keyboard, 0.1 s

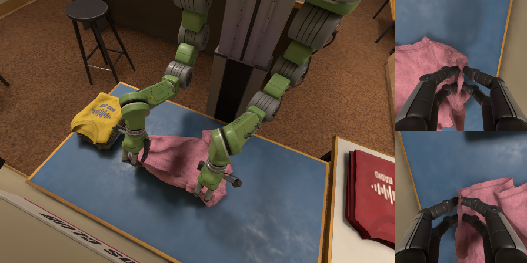R -188 706 301, -12 95 -28, 39 30 87, 0, tips 19 -10 144, 18 6 143, -18 7 144, -18 -8 144. L 64 684 180, -15 95 -27, -45 -31 -84, 0, tips 18 9 144, 18 -7 144, -18 -10 145, -18 6 143. Base. Camera 1615, 5 85 53, 100 -6 0

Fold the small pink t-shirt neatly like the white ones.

R> d3 w7 k1 middle 0 -1 0 L> d4 r1 w9 k1 q2 x1
